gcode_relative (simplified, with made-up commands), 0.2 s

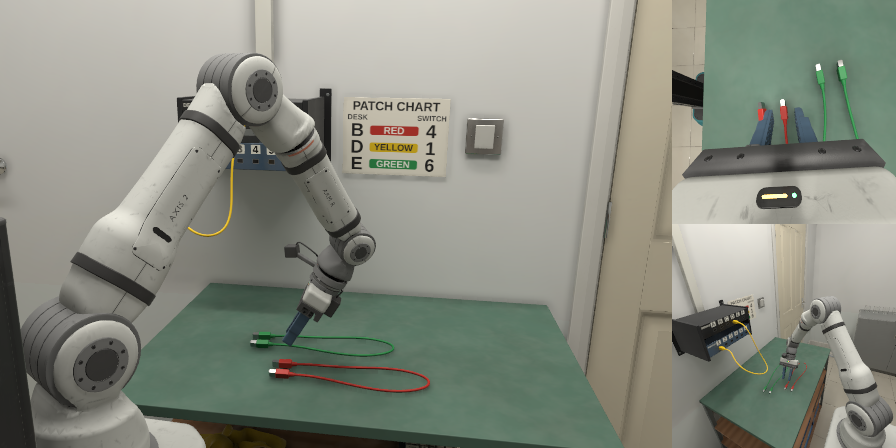R 479 -153 892, -5 51 -86, 100 10 0, 30. Base. Camera -507 -427 1380, 95 18 -25, 19 -98 1

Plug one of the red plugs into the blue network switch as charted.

G91 G1 X-0.6 Y-0.7 Z-9.6
